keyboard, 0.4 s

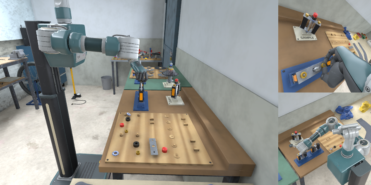R 16 336 985, 0 100 0, 65 0 -76, 2, tips 14 35 106, 21 57 108, 7 45 62, -10 43 56, -22 42 51. Base. Camera 440, 0 38 92, 100 -1 0

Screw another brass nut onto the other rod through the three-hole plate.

> d1 w1 z6 thumb 0 -5 1 index 0 5 0
